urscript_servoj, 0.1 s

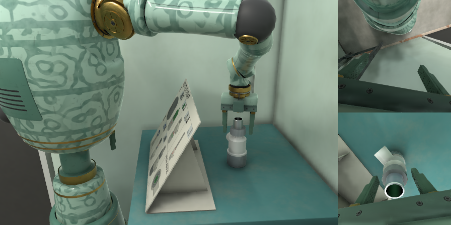R joints 23 89 -54 113 -125 71 -6, 292 -465 131, -1 0 -100, 25 -97 0, 72. L joints -18 -1 -31 112 28 -115 67, 203 77 -3, 0 -1 -100, 0 100 -1, 110. Torso joints 452. Base. Camera -561 -718 537, 80 48 -36, 50 -86 -4
servoj([0.4085, 1.5516, -0.9495, 1.9676, -2.1819, 1.2331, -0.1120]) # right
rq_move(89) # right
servoj([-0.3078, -0.0119, -0.5486, 1.9472, 0.4811, -2.0130, 1.1732]) # left
rq_move(0) # left
set_torso([0.452])
set_base([0.000, 0.000, 0.0000])

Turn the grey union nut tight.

servoj([0.4033, 1.5583, -0.9474, 1.9697, -2.1721, 1.2173, -0.5459]) # right
set_base([0.000, 0.000, -0.0002])
